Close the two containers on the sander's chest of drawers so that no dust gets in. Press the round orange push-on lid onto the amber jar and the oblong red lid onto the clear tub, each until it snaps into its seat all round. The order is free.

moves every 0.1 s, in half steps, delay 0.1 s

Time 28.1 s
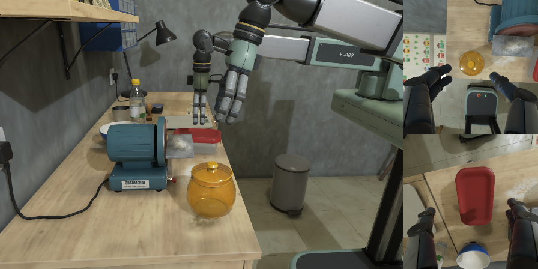C521 R503567477499600501493501400126t500425646i512574647m488574647e528510477 L513541390471595493492505600069t500544645i512457647m488457646e555489395

R527432531
R516460518
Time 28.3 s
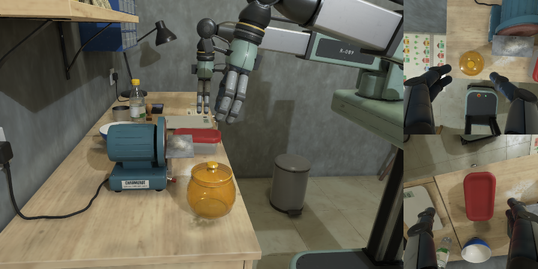C521 R506559481499600501493500400126t500425646i512574647m488574647e532501481 L513541390471595493492505600069t500544645i512457647m488457646e555489395

hold
hold
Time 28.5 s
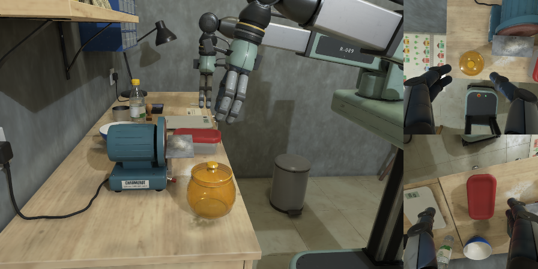C521 R507557482499600501493501400126t500425646i512574647m488574647e532500482 L513541390471595493492505600069t500544645i512457647m488457646e555489395

hold
hold
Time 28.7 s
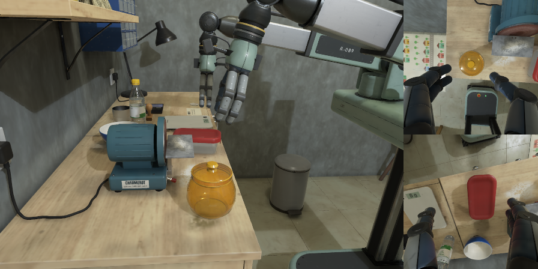C521 R507557482499600501493501400126t500425646i512574647m488574647e532499482 L513541390471595493492505600069t500544645i512457647m488457646e555489395

hold
hold
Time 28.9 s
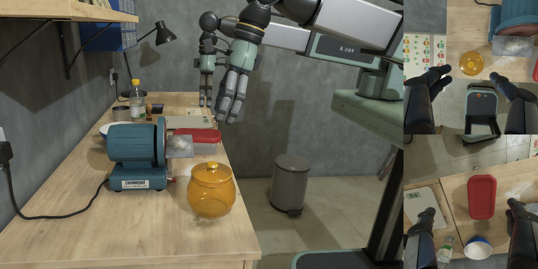C521 R507557482500600501493501400126t500425646i512574647m488574647e532499482 L513541390471595493492505600069t500544645i512457647m488457646e555489395

hold
hold
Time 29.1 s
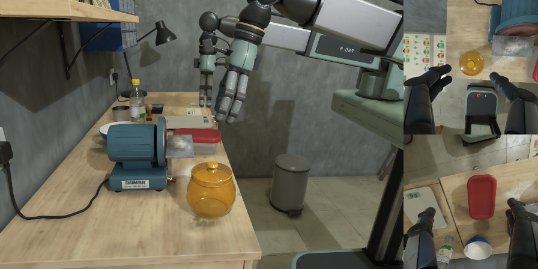C521 R507557482500600501493501400126t500425646i512574647m488574647e532499482 L513541390471595493492505600069t500544645i512457647m488457646e555489395

hold
hold
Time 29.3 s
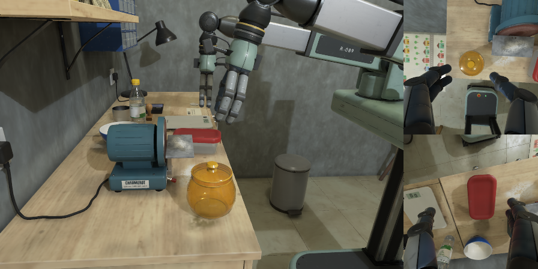C521 R507557482500600501493501400126t500425646i512574647m488574647e532499482 L513541390471595493492505600069t500544645i512457647m488457646e555489395

done
